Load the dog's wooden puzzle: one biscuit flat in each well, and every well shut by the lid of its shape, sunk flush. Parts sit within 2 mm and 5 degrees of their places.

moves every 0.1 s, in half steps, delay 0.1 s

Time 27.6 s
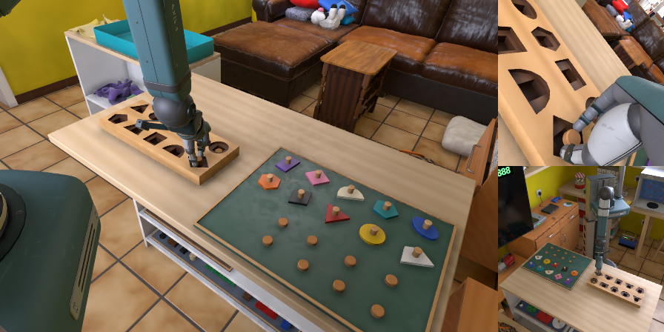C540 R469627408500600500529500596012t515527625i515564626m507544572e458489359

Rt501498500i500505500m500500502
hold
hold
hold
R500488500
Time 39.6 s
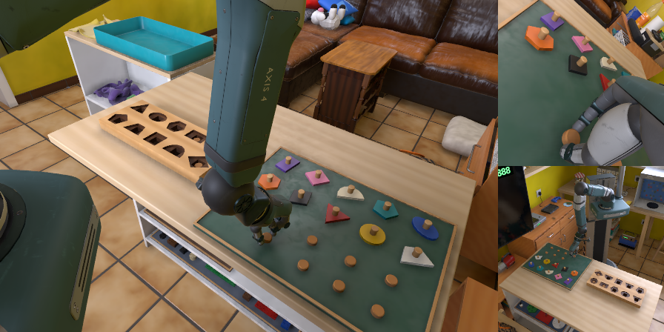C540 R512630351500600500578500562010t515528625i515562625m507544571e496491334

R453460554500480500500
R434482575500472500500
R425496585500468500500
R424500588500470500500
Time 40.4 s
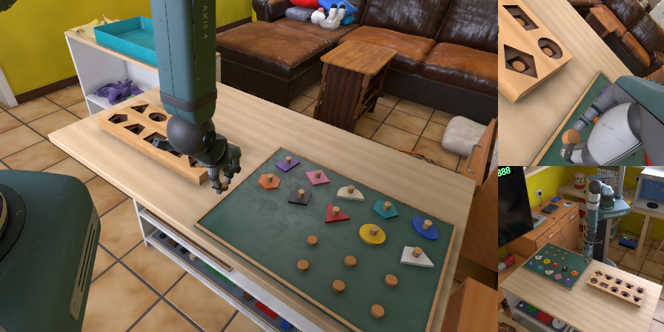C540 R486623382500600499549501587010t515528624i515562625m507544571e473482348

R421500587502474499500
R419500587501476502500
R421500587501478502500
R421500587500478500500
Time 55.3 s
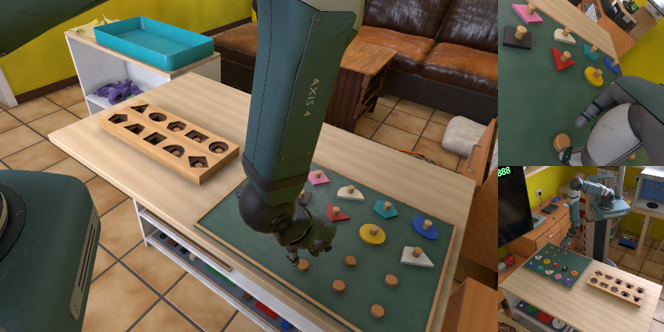C540 R530628337500600500590500544018t515524624i515570626m506543574e503487320

R500526500
R498528501
R500520500t500505500i500495500
R499514498
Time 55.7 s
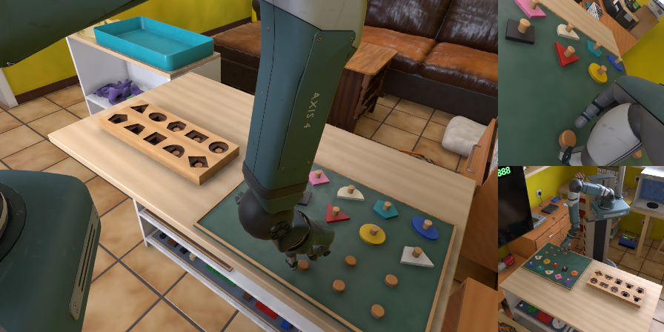C540 R530632337500600500590500545018t515524624i515570626m506543574e505491320

Rt500505500i500494500
R500504500t500504500i500494500
Rt499504500i500494500
Rt499500500i500498500
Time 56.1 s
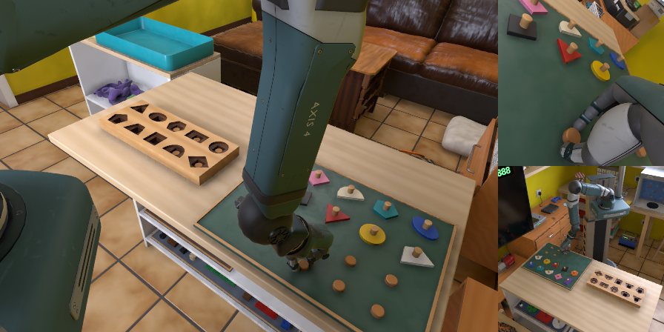C540 R530634337500600500590500544010t516529624i515564626m506543574e506493321

Rt500502499i500497499m500500499
R498500501m500500498
R497488499t501505499i501495499m500500497
R498474501498498501500
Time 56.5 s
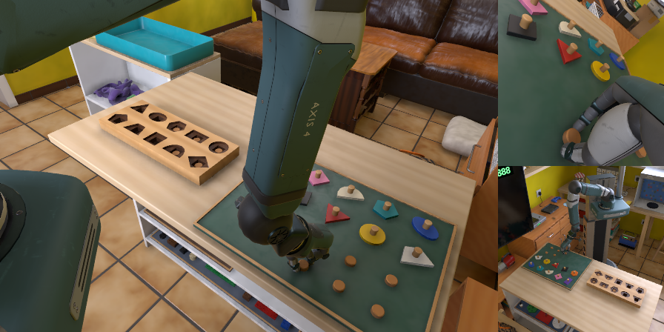C540 R529634337500600500590500545009t515529624i515563626m506543573e506493321

R488454512500494500500m500500498
R475444528500490500500
R453460548500482500500
R432482567500476500500
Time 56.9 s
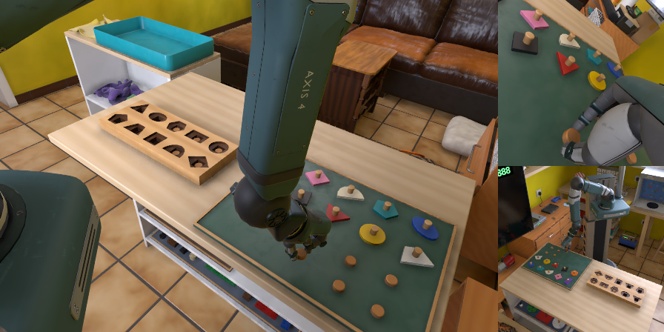C540 R528627338500600500588500547008t515530624i516563626m506543571e501485321

R425496576500472500500
R423500580500470500500
R421500580501470502500
R419500581501470502500
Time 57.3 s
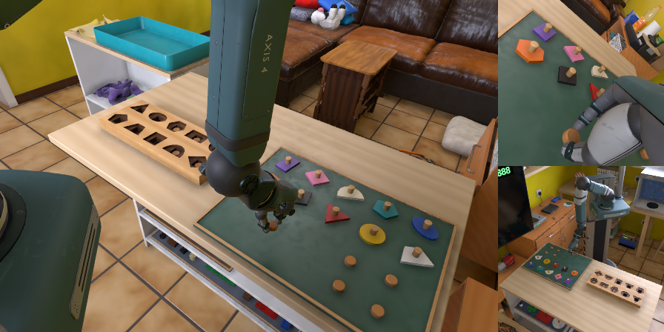C540 R514623352501600500578500563008t515530624i516563626m506544571e492482332

R421500582501470502500
R421500580500470500500
R419500581502470499500
R419500581503472501500
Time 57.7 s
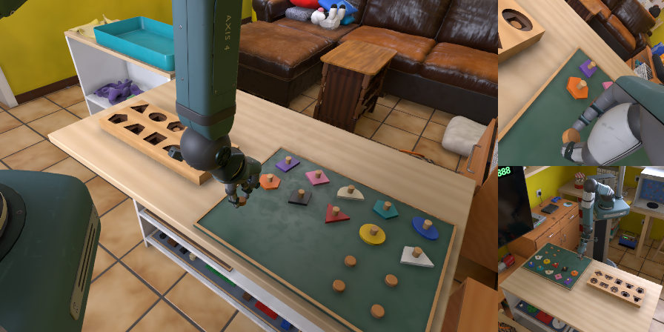C540 R496623371500600499560500580008t515530624i516563626m506544571e480482343

R419500581501474502500
R419500581501474502500
R420500579500474500500
R418500579500474500500
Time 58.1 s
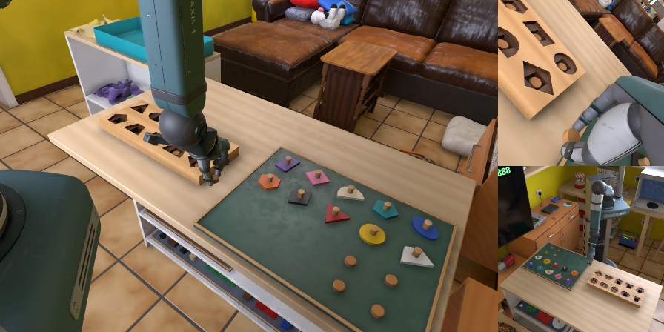C540 R480623388500600500542500591008t515530624i516563626m506544571e467483352

R418500579501476502500
R419500577501478502500
R419500577501478502500
R420498579502480499500
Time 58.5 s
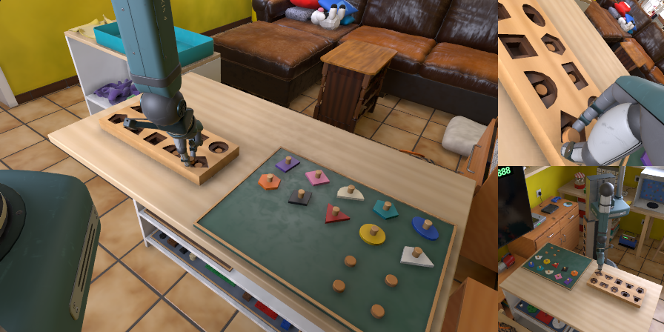C540 R463623404500600499525501597008t515530624i516563626m506544571e455484357

R422498578502480499500
R420500574500482500500
R425502570501484502500
R434502564501486502500
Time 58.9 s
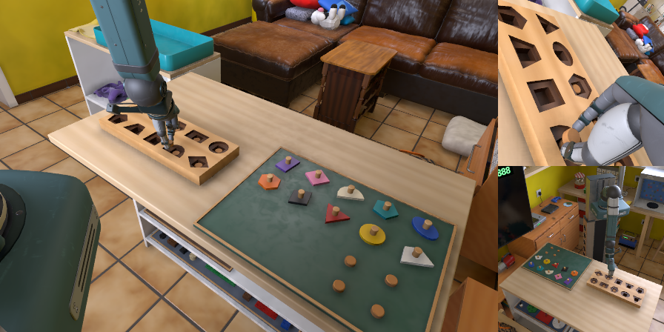C540 R447623421500600499510501599008t515530624i516563626m506544571e444488361

R450504547501490502500
R468506528503494501500
R486508512
R495506504
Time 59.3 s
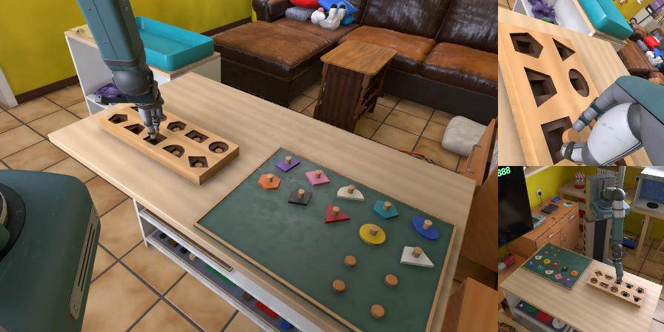C540 R436624431500600500503500600008t515530624i516563626m506544571e438492364

hold
hold
hold
R500508500
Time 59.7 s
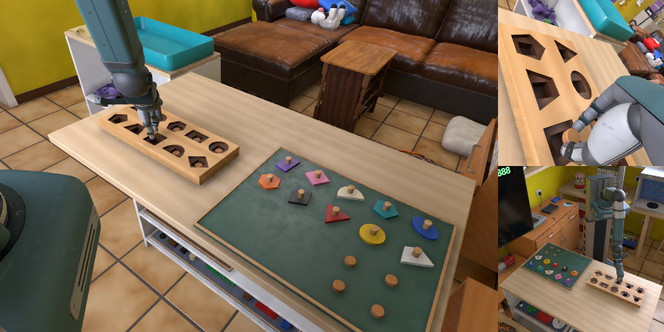C540 R436625432500600500502500600008t515530624i516563626m506544571e438493364

R500516500
R500514500
R500508500t501503499i500497499
R500504500t500501500i500499500
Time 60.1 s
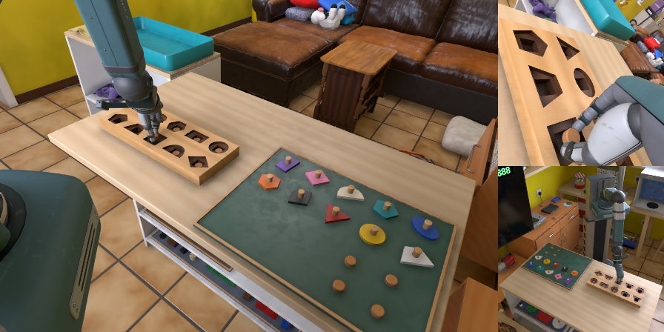C540 R435627432500600500502500600008t515530624i516563626m506544571e438495365

Rt500499500i500501500
Rt500497500i500503500
Rt500495500i500505500
Rt500493500i500508500m500500502
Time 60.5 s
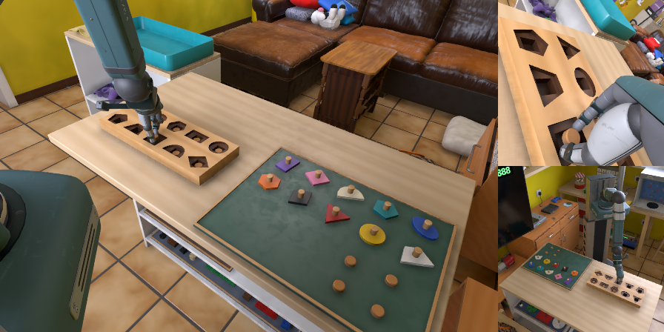C540 R435628432500600500502500600011t515528625i516565626m506544571e438496365

Rt500497500i500505500
Rm500500502
Rm500500502
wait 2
Ri499499499
hold
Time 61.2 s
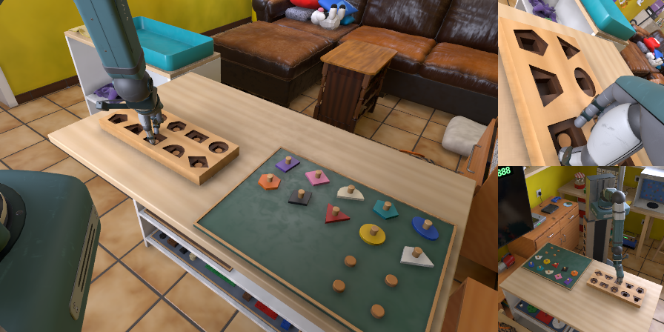C540 R435628432500600500502500600018t515524624i515570625m506543574e438496365

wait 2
R500488500t499499500
R506476498498500501500
R525474481498504501500
R549480462500510500500t501500500
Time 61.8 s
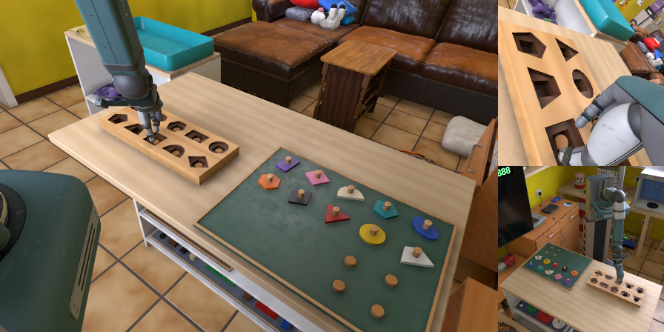C540 R436625432500600500503500600018t515523624i515570625m506543574e438494364

R569488448500514500500
R582496438500518500500
R587500434500520500500
R589500433498520501500
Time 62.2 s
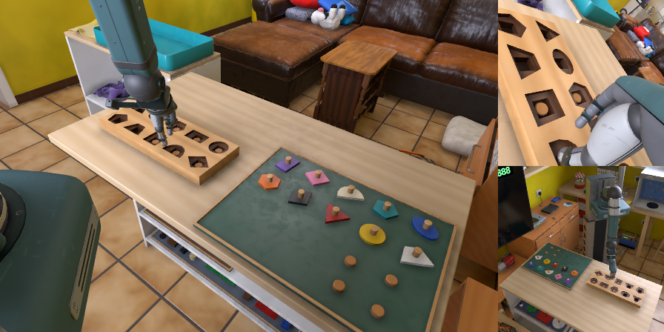C540 R449622421500600500513500599018t515523624i515570625m506543574e445488361

R589500433498522501500t499500500
R591500432500522500500
R592500434499522498500
R591500432499524498500
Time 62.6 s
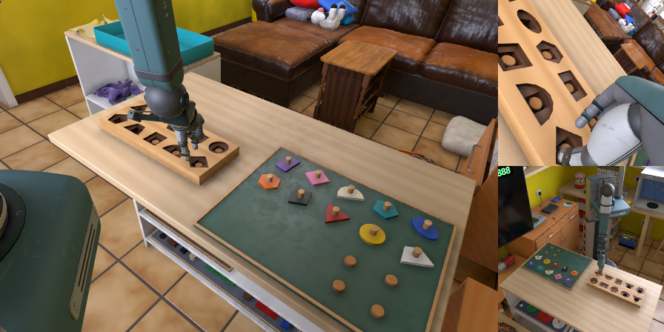C540 R467622407500600500529500596018t515523624i515570625m506543574e457485357

R591500432500526500500
R591500432500526500500
R591502432499526498500
R591502432499526498500
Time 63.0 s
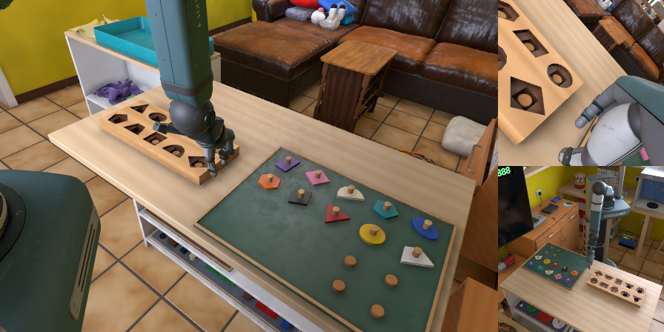C540 R486622393500600500546500589018t515523624i515570625m506543574e469483351

R590500430498526501500
R590498430498526501500
R592500429499528498500
R592500429499526498500
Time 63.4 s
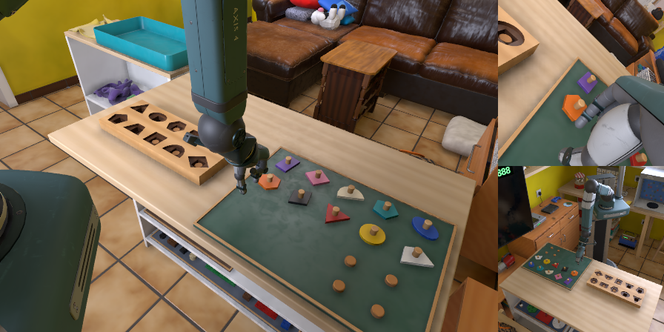C540 R502622380499600500561501579018t515523624i515570625m506543574e481483343

R592500429499526498500
R590500430500526500500
R590500430500526500500
R589500428500526500500
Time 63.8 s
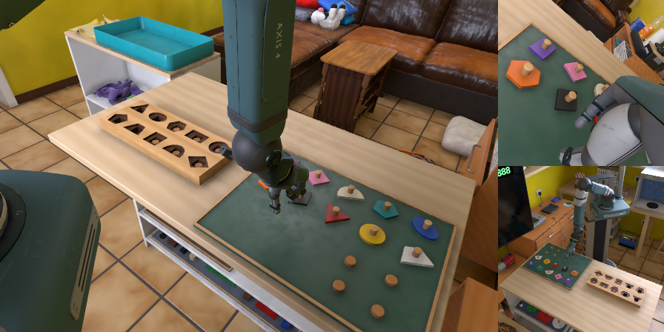C540 R524623364499600500577500564018t515523624i515570625m506543574e492483333

R589500428499524498500
R588502429499522498500
R583508433499522498500
R573514442500518500500
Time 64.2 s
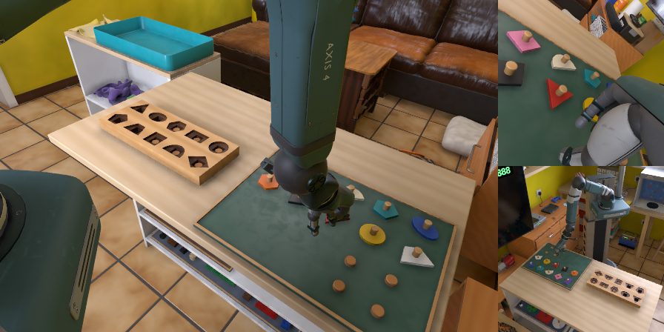C540 R542623350500600500587500549018t515523624i515570625m506543574e500485322

R550520460500512500500
R527522476500506500500
R512516486
R504508494
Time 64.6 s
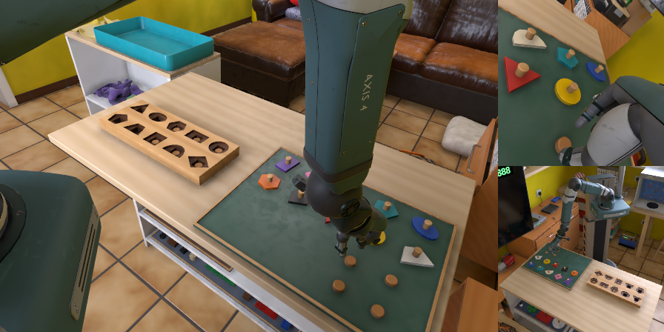C540 R553627341499600500592501540018t515523624i515570625m506543574e506489316

R501504497
hold
R500500500500500500500
hold
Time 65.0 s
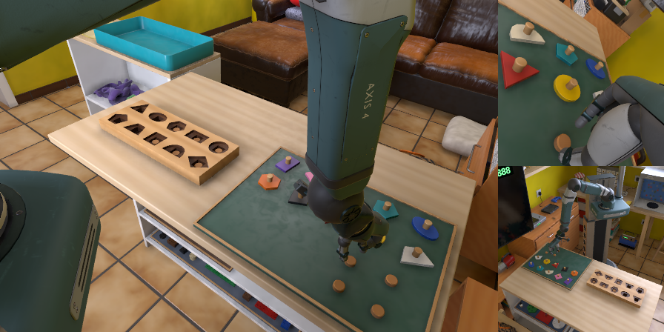C540 R554628340500600500592501539018t515523624i515570625m506543574e507491316

R500502500
R499512498
R499524498
R500526500
R500520500t500506500i500496500
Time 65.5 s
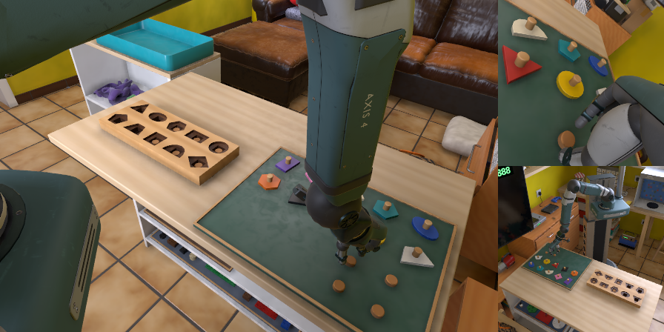C540 R554631340499600500592501539018t515523624i515570625m506543574e508493316

R500512500
R500506500i500496500
R500504500t500505500i500496500
Rt500504500i500496500
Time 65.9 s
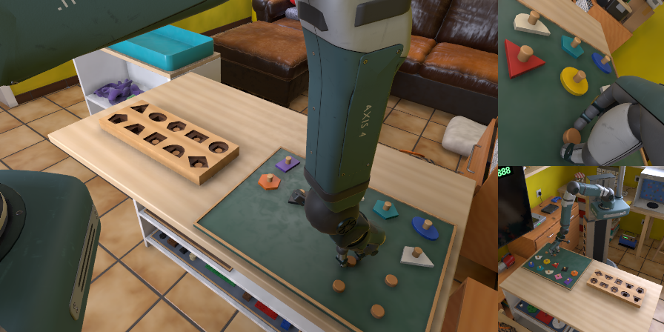C540 R554634340499600500592501539011t515529624i515566625m506543574e509496317

Rt500504500i500496500
Rt500502499i500498499
R499500498m500500498
R499488498
R499472503m500500497
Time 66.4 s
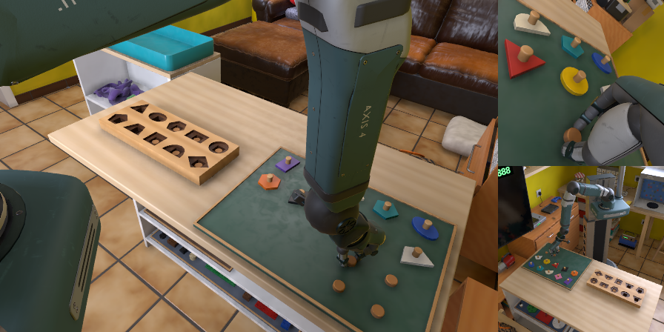C540 R554634340500600500592500539008t515531625i515565625m506543574e509496317

R486454512500496500500
R470446527500492500500
R449460549500486500500
R432482567500480500500
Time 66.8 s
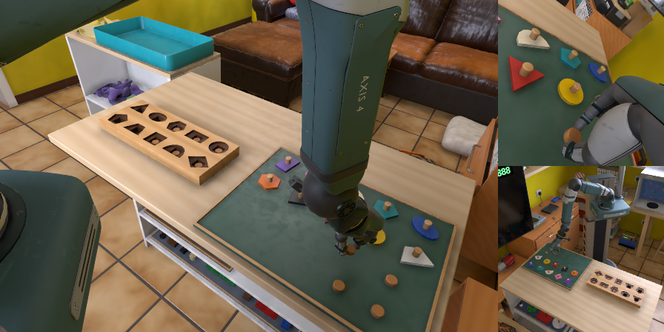C540 R551625343500600500591500542009t515530624i515565625m506544571e505488318

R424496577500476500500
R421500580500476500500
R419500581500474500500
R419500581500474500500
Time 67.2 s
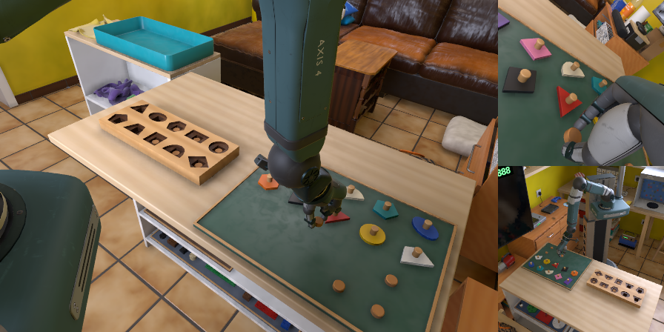C540 R536623358500600500583500556009t515530624i515565625m506544571e497485327

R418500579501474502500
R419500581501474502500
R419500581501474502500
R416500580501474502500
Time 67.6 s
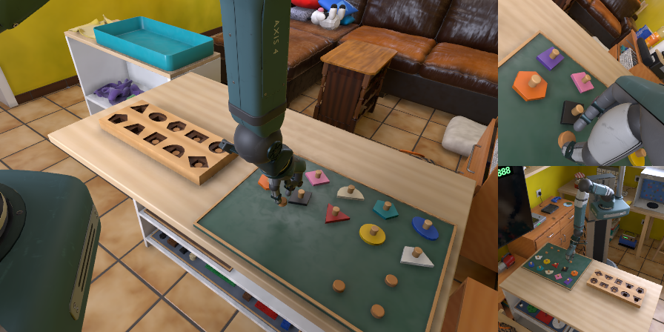C540 R521623372500600499572500570008t515531624i515564625m506544571e488484338

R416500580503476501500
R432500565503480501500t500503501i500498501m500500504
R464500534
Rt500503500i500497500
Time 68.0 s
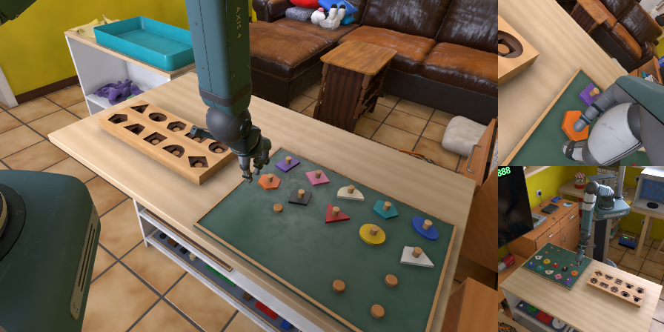C540 R503623390500600500556500583006t515532624i515563625m506543571e478485347

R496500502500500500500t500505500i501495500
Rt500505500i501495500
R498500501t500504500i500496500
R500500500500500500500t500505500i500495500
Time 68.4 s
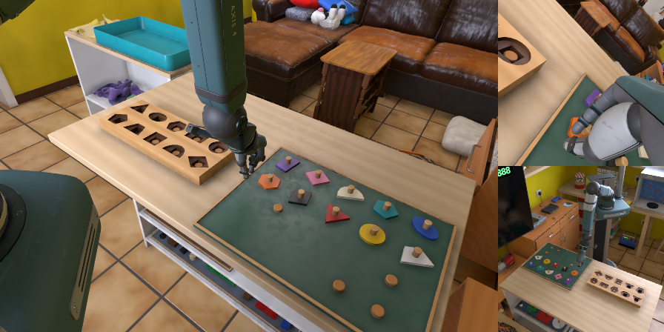C540 R501623391500600500555500583000t515537625i516558626m506543575e477485347

Rt500501500i500498500
R506498493500502500500t500484500i499514500
R517496484500506500500
R536496468500512500500
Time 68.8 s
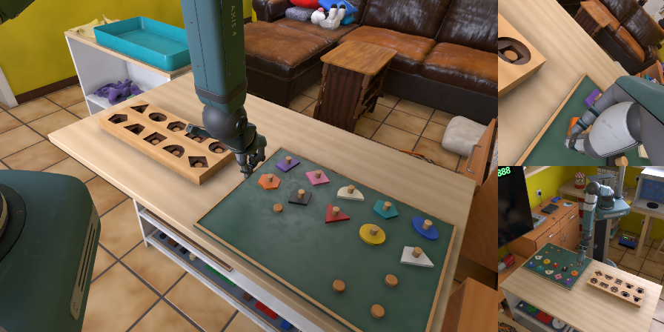C540 R502623391500600500556500583000t515537625i516558626m506543575e477485347

R555498449500516500500
R562502442500520500500
R562506442500520500500
R548510454500514500500
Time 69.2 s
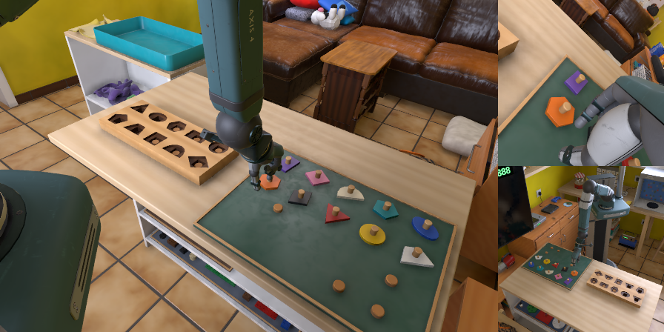C540 R512623382500600500565500576017t515524625i515570626m506544575e483484342

R531512470499508498500
R517512484499504498500
R508510492500502500500
hold
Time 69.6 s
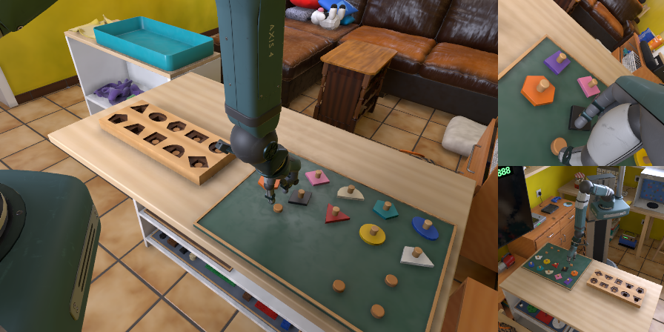C540 R519625375500600500570500571018t515524625i515570626m506544575e489486339

hold
hold
R500518500
R502534499
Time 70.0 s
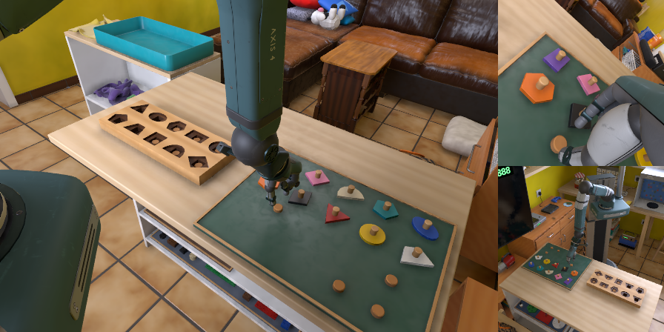C540 R519626374500600500571500571018t515524625i515570626m506544575e489487339

R502536499
R500528500t500506500i500494500
R500520500
R500510500t500506500i500494500
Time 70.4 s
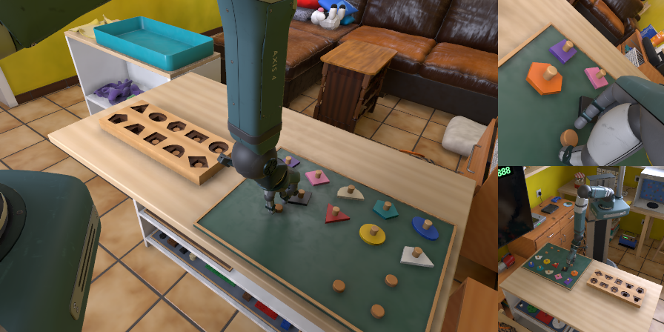C540 R520633374500600500571500571016t515525625i515569626m506544575e491493341

R500504500t500505500i501494500
Rt500505500i501494500
Rt500502499i500496499m500500499
Rm500500498
R499500498m500500497
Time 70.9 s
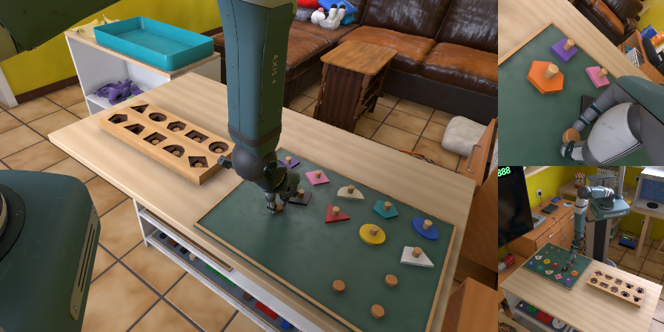C540 R520634375500600500571500571008t515530625i515563626m506544574e492494341

R499488498m500500497
R500474500
R500464500
R497458503
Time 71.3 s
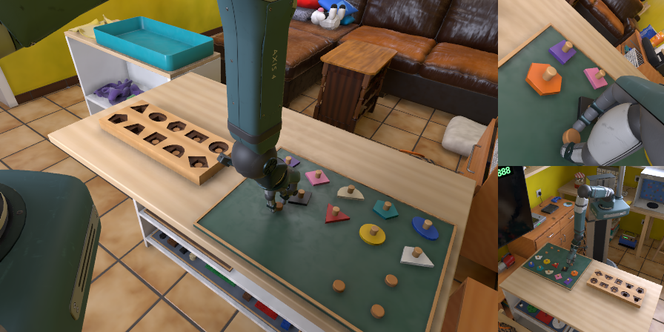C540 R520632374500600500571500571009t515529624i515563626m507544571e491492341

R480464519500494500500
R460472538500486500500
R439484558498480501500
R427494569500478500500
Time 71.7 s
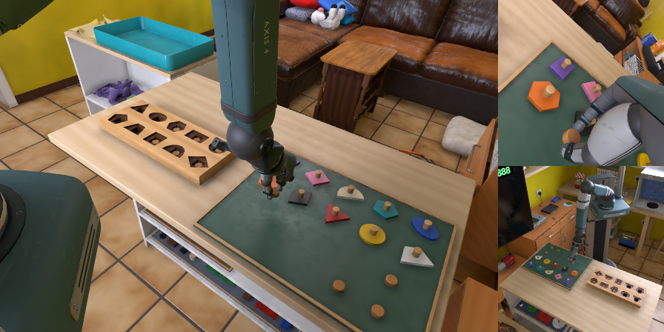C540 R517624377500600500568499573009t515529624i515563626m507544571e486485341

R423500575500476500500
R421500576500476500500
R419500577501476502500
R419500577501478502500
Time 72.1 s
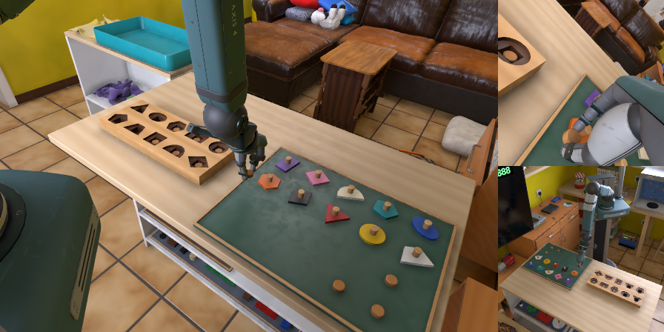C540 R502623391500600500555500584009t515529624i515563626m507544571e476485348

R419500577500478500500
R419500577500478500500
R418500575500478500500
R418500575503480501500
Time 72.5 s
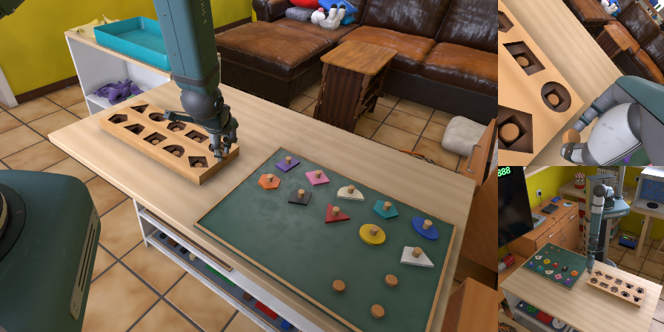C540 R486623407500600499540501592009t515529624i515563626m507544571e465487355

R418500575503480501500
R418500575500482500500
R420498574500482500500
R420498574500482500500
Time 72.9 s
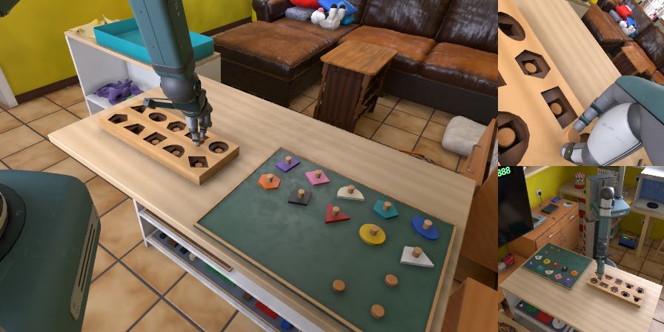C540 R467623426500600500524500597009t515529624i515563626m507544571e454491361

R420498574503484501500
R420500574503484501500
R420500574500484500500
R422500573500486500500
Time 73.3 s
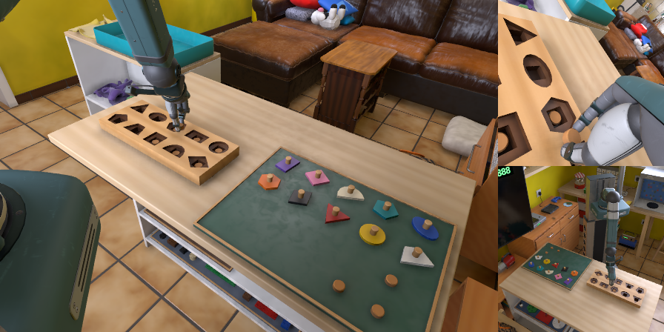C540 R450623442500600500511500599009t515529624i515563626m507544571e445497365

R426502567501488502500
R432502561503490501500
R451504544502492499500
R470506527502494499500
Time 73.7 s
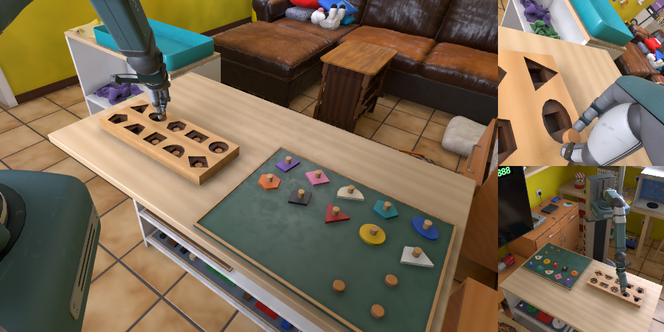C540 R435623456500600499502501600009t515529624i515563626m507544571e437506368

R486506512
R494508502
R498504501
hold
